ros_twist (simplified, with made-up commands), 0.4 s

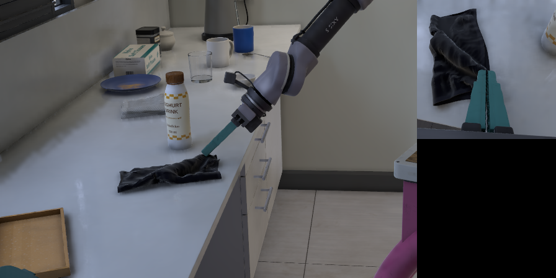R 856 -41 856, 56 49 -67, 49 -85 -21, 2. Camera -44 1128 1394, 57 -75 -33, -81 -59 -6

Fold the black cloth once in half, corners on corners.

twist: {linear: {x: -0.002, y: -0.023, z: -0.024}, angular: {x: 0.00, y: 0.00, z: 0.00}}
gripper: {position: 0.020}
